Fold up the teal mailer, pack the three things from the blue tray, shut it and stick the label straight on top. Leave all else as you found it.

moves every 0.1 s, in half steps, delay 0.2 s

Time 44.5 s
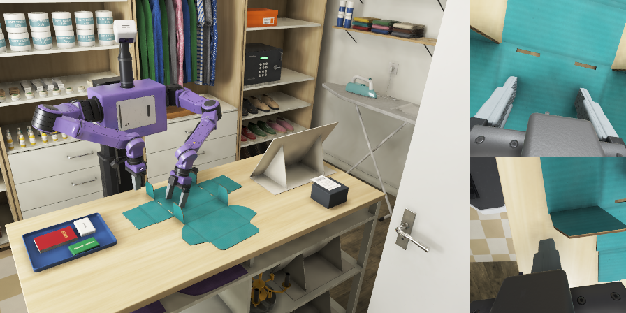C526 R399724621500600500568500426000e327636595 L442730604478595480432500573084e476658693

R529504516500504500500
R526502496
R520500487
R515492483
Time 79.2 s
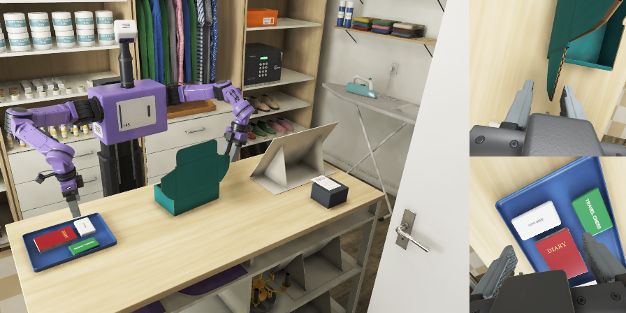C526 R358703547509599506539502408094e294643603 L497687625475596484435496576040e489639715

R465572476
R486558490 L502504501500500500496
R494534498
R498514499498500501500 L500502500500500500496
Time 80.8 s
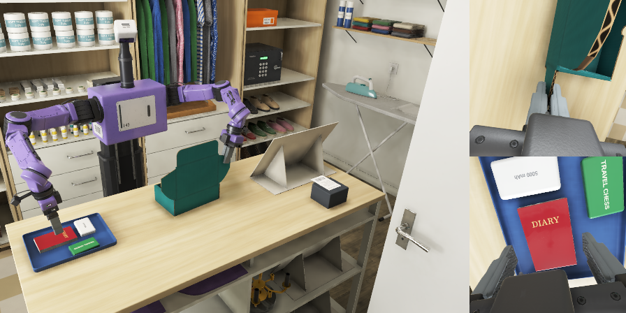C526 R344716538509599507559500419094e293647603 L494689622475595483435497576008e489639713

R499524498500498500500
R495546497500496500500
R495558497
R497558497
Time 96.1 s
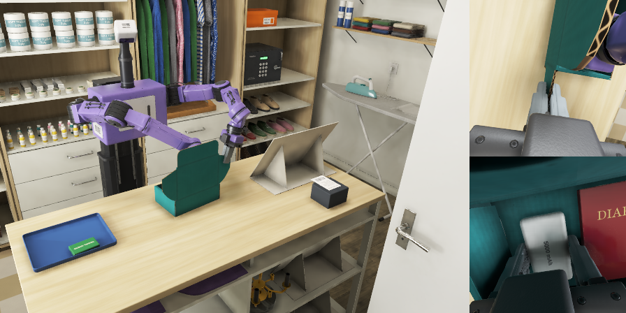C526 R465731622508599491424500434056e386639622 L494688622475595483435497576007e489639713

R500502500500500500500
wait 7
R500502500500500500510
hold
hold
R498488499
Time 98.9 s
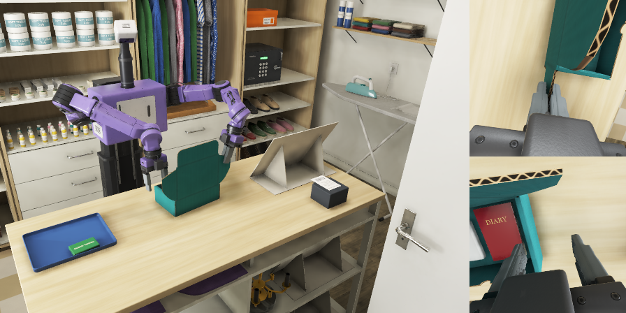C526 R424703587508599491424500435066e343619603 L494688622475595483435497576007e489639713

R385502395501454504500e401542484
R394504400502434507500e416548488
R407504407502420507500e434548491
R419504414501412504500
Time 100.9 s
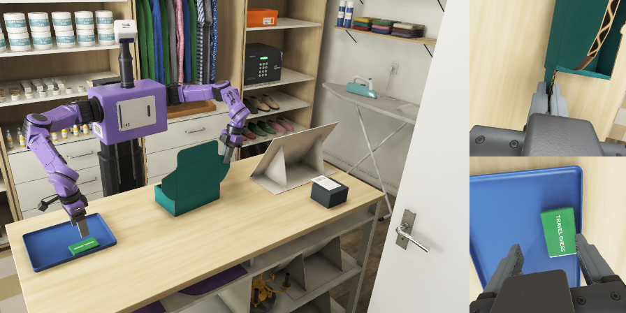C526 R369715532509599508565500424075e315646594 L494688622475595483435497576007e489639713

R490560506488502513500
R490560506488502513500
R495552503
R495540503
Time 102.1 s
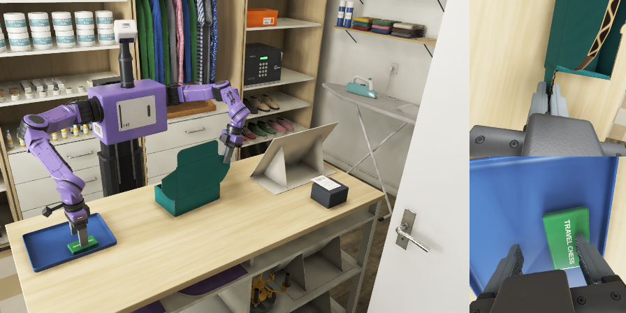C526 R365728536501600499564499423075e311648595 L494688622475595483435497576007e489639713

R522464479511502489500e522496495
R530468471512500485500e538500489
R525482476511500489500
R514494487506500493500
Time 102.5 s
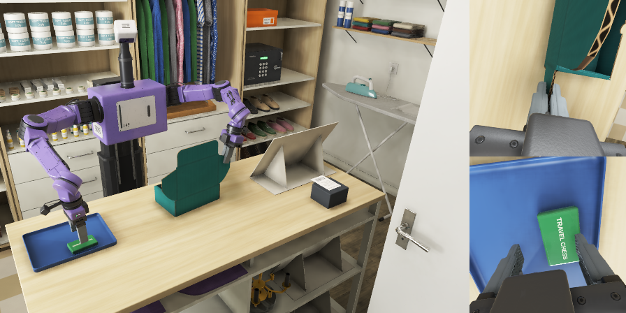C526 R366723534505600504563500423075e311647595 L494688622475595483435497576007e489639713

R503500497
hold
hold
R502512499500498500497
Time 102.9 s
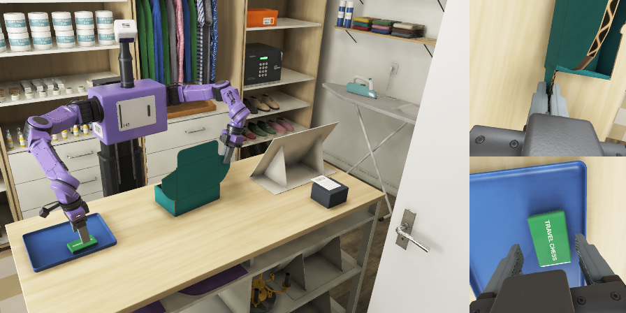C526 R369721532509599507564500423075e316648594 L494688622475595483435497576007e489639713

R504524499
R504534499
R502538499
R500536500
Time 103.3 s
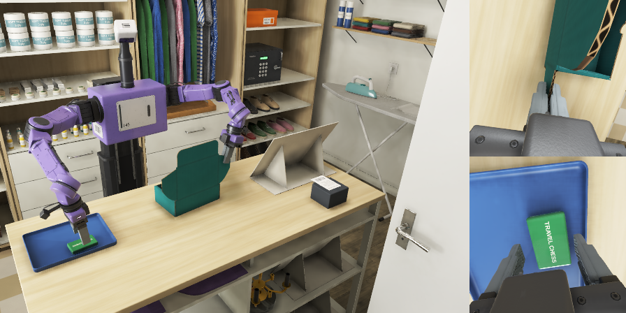C526 R369724532509599508564500423072e317649594 L494688622475595483435497576007e489639713

R500534500
R500524500
R500514500500498500472
hold
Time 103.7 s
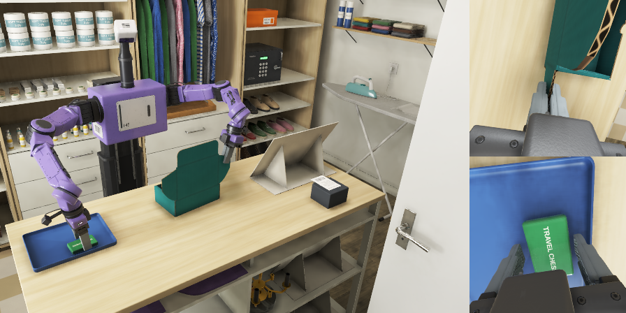C526 R370729532509599508564500423072e318651593 L494688622475595483435497576007e489639713

R501498498
R501482498
R501462498
R500440500
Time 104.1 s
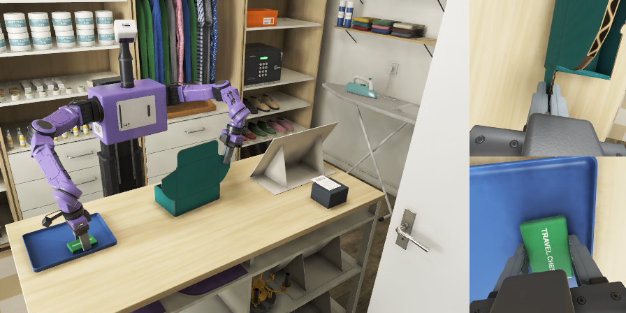C526 R370730532509599508565500424057e319652593 L494688622475595483435497576007e489639713

R500430500
R500448500
R500474500
hold
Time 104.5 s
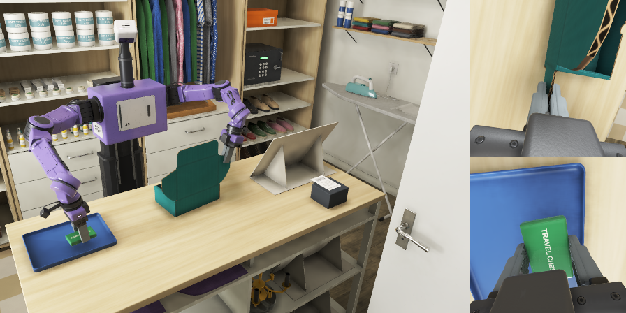C526 R370720532509599507565500424057e317648594 L494688622475595483435497576007e489639713

hold
hold
R499480502
R501458504500504500500
R514434516500520500500
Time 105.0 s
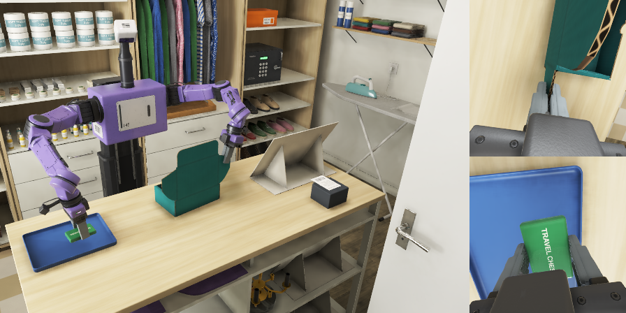C526 R370718532509599508565500424057e317647594 L494688622475595483435497576007e489639713

R530428535499540502500e479464511
R546446552499560504500e478466513
R557472565499574504500
R562494570499584504500
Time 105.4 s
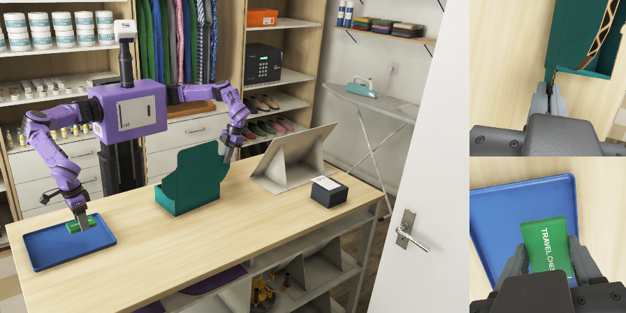C526 R372708534510599506556500417057e314642595 L494688622475595483435497576007e489639713

R565502573499586502500
R565502573500586500500
R565502573501586498500e517464507
R564500573501586498500e523464506
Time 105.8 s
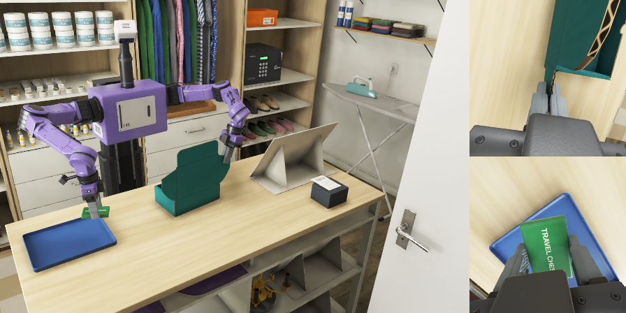C526 R382704546509600500512499401057e313637597 L494688622475595483435497576007e489639713

R565502573501586498500e531460508
R574502582499584496500e545452510
R586502589499578496500e560448514
R595500593499562496500e576450516
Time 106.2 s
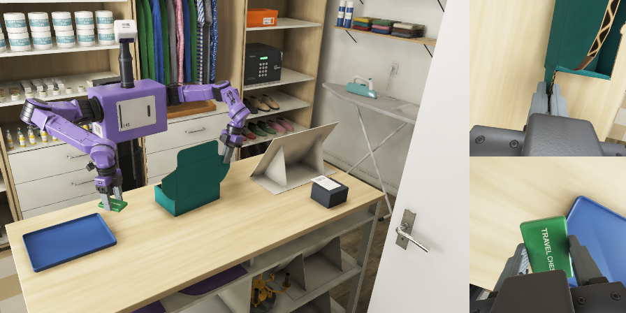C526 R394705558508600495461499408057e317631598 L494688622475595483435497576007e489639713

R603502596499544496500e589456517
R607500595499526498500e594464521
R609502595501512498500e600474522
R611502596e601482527
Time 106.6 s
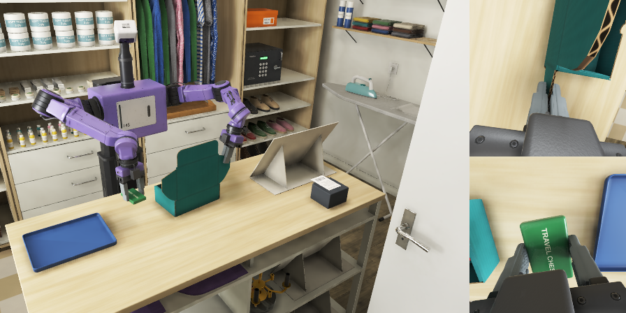C526 R410704574508599491428499431057e330622600 L494688622475595483435497576007e489639713

R612502594e601490531
R614500594e602496537
R608504591e599502541
R593522578e588512536
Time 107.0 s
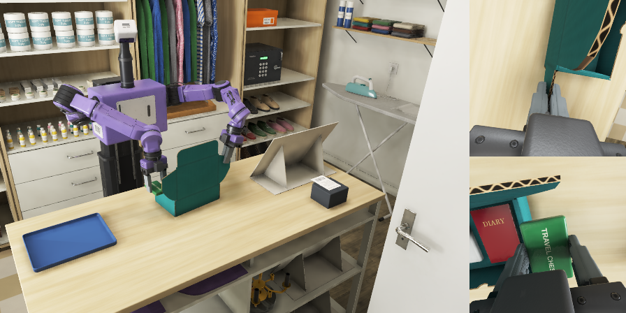C526 R429705591507599491424499435057e348619605 L494688622475595483435497576007e489639713

R571544558
R541570532
R520584511
R506586500
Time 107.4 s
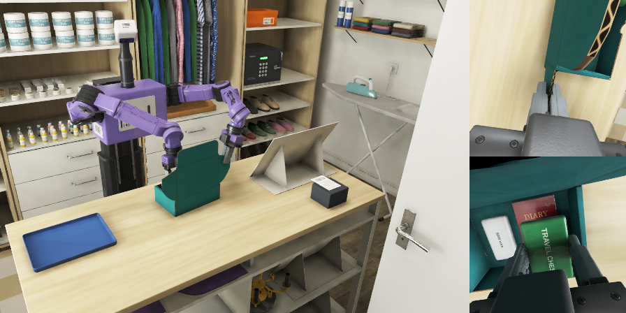C526 R446708605507599491424499435057e365621611 L494688622475595483435497576007e489639713

R504574493e515538491
R504558491
R504544491
R504526493
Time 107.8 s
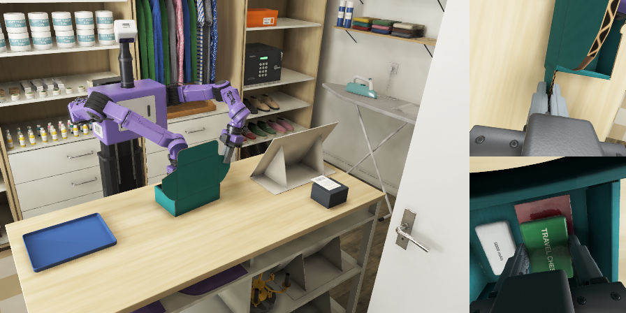C526 R449721606508599491424500435057e371628611 L494688622475595483435497576007e489639713

hold
hold
hold
R499502498500500500510
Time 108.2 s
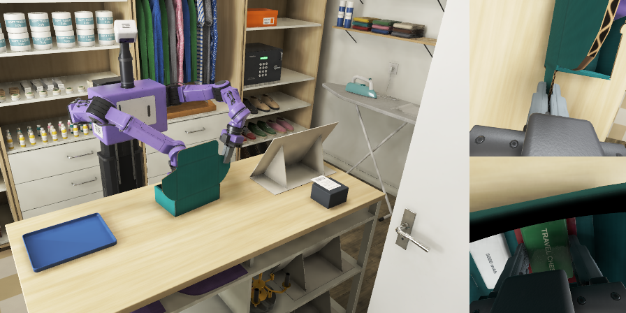C526 R450727605508599491424500435057e372632611 L494688622475595483435497576007e489639713

hold
hold
R500502500
R500490500
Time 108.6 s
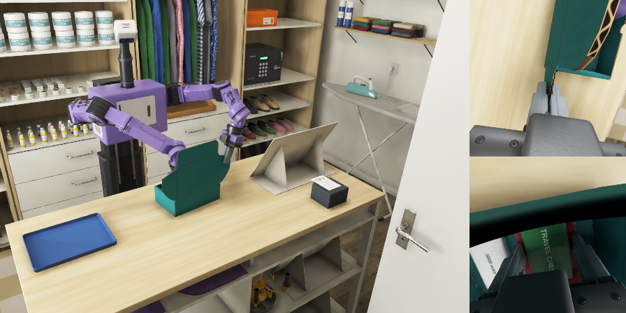C526 R450727605508599491424500435067e372632610 L494688622475595483435497576007e489639713

R500468500
R500434500
R498400499500498500500e470446504
R486386490502482501496e448448493
R464394472504456499500e425464472
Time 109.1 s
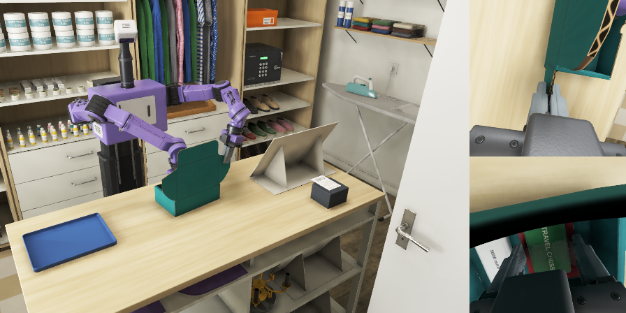C526 R450722605508599491424500435067e371629611 L494688622475595483435497576007e489639713

R442414452506434500496e404486456
R430432442507420498500e393504449
R425444439505414495496e393518451
R426450437504410493500
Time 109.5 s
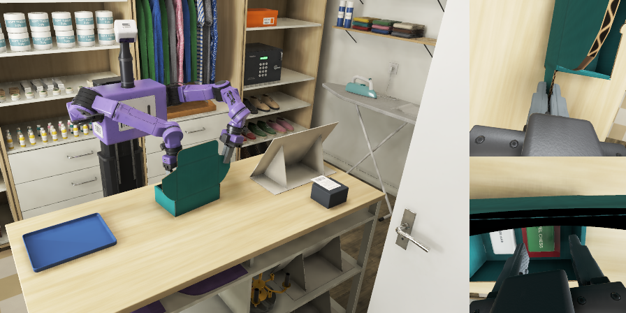C526 R445703601510599494439502421059e360623607 L494688622475595483435497576007e489639713

R424452436504410491496
R424452436503410488500
R434456435502412486496
R455460428500412484500e459536483
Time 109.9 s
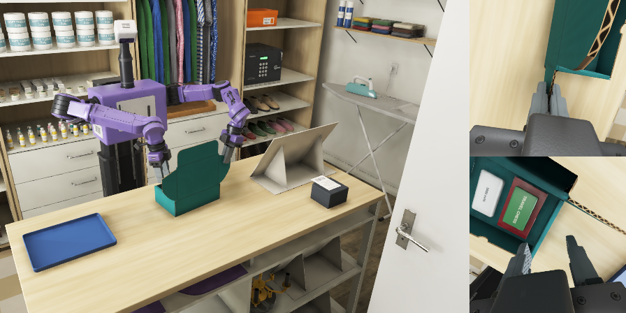C526 R432693590515599504488506401051e342626599 L494688622475595483435497576007e489639713

R492472419500414484496e507540487
R536484410498422483500e566540493
R567504435498438485497
R578518479499462489500
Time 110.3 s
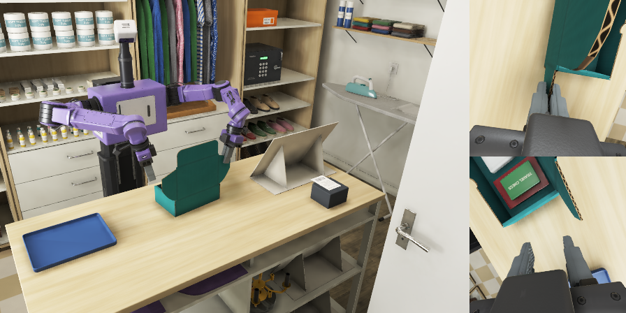C526 R424685578520597514541505409043e333633596 L494688622476596483435497576007e489639713

R571526521
R560524539499496498500
R542518536498500499496
R525512521
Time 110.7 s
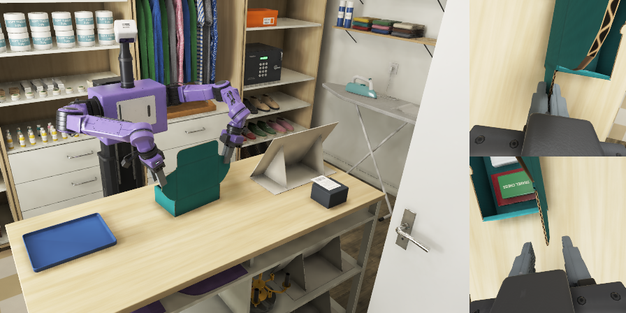C526 R435686571522595521565501424040e348638597 L494688622475595483435497576007e489639713

R508508508498500499496
R501504502
R500502500500500500496
hold
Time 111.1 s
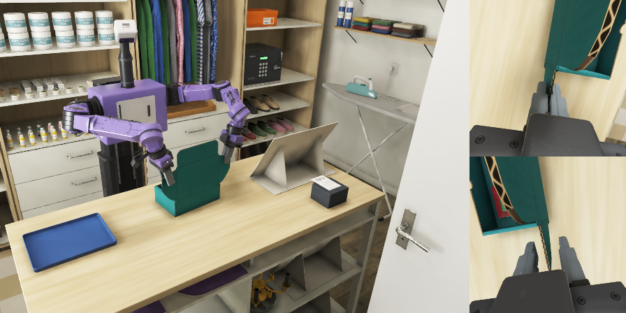C526 R441688576522596520566501424032e352638598 L494688622475595483435497576007e489639713

R500502500500500500496
hold
R500502500500500500496
hold
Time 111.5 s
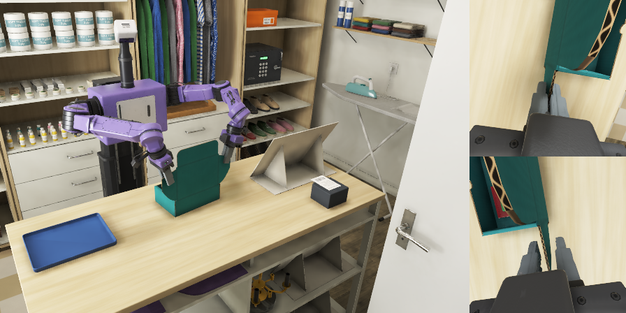C526 R441688576522596520566501425024e352638598 L494688622475595483435497576007e489639713

R499502502500500500496
hold
R500502500500500500496
R500502500
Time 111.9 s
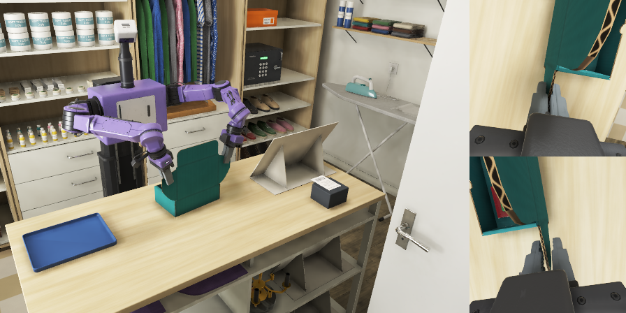C526 R441688576522596520566501425016e352638598 L494688622475595483435497576007e489639713

R500502500500500500497
hold
R500502500500500500497
hold
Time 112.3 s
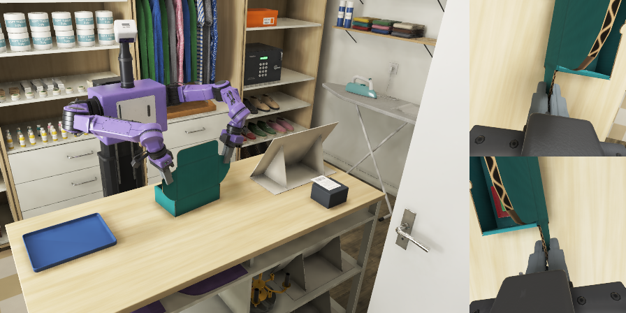C526 R441688576522596520566501425008e352638598 L494688622475595483435497576007e489639713

hold
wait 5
R498504506500512500500 L498502501499486498500
R497504510498526499500 L493502504495472495500
R496504515498548499500e464482495 L488502507495450495500
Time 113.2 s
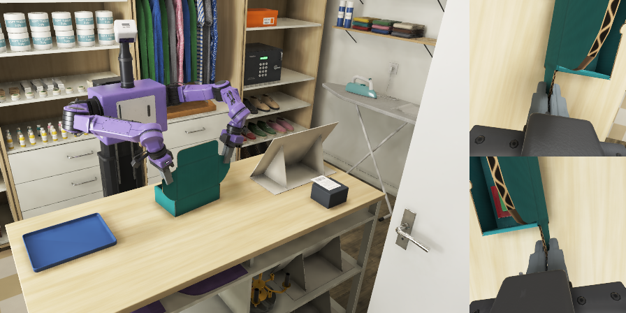C526 R441688576522596520566501425007e352638598 L494688622475595483435497576007e489639713

R494504521500564500500 L483502510499434498500
R493504525501580498500 L479502511500420500500
R497504528501586498500 L475502508502412501500e496458532
R498504531500592500500 L471502507502408501500
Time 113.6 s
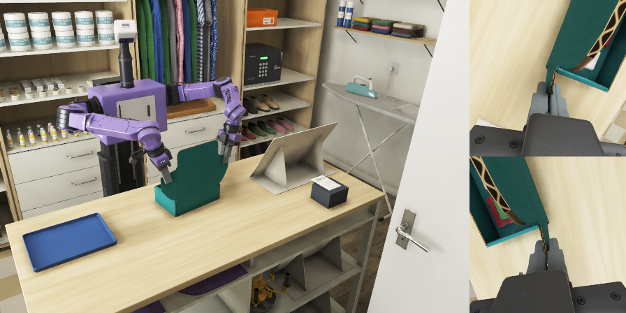C526 R440688577526596513546500411007e346636597 L492688623483596476418500557007e490635720

R502504532502596501500e494444521 L468502502500404500500
R506506533501598498500e505440528 L467504500498404499500
R505506535498596493500e514436535 L465506499495404497500
R505510535493592488500e519430544 L465508501489408495500
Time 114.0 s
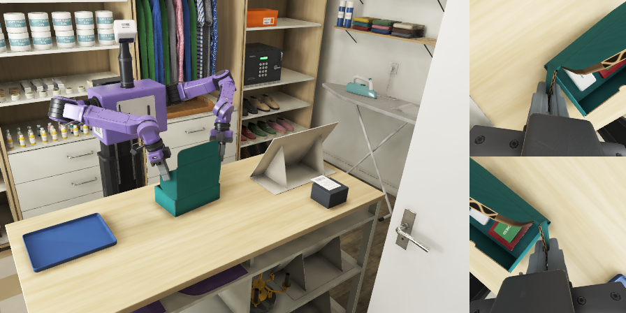C526 R439688582530595497493499400007e341627599 L488688625499596471400500506007e489628724

R503512536490588483500e524428550 L465510501484412492500
R501514535487578478500e525430554 L464514503476422489500
R500518533484566473500e526434559 L467518506472432488500
R494522531479548470500e521438561 L470522511467452485500
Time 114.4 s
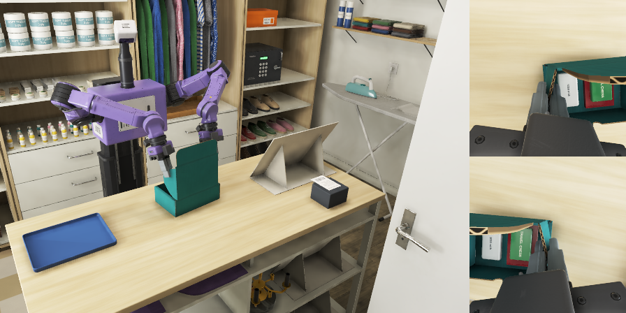C526 R440689588528593477440498420007e344616606 L482689625519593469413502451007e482616722

R486526529474530466500e517444560 L473526518464470478500
R480534528466514464500e516452556 L475534524462488471500e447458490
R474540528460502465500e524470543 L475542531460498465500e456472480
R472548528454494463500e536498520 L479550534457504458500e470496463
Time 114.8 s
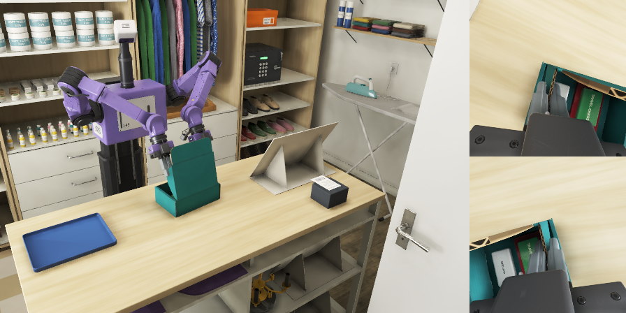C526 R439692594533583455417503445007e349605616 L477692626540583461434497425007e471605718

R473552524452492462500e545534485 L481554532456508455500e496530445
R480552522454492461500e543574447 L481556524457508458500e540576442
R489550520458492464500e517630397 L481552516460508465500e610646469
R492542514465496468500e485668378 L487546511465504470500e636690501
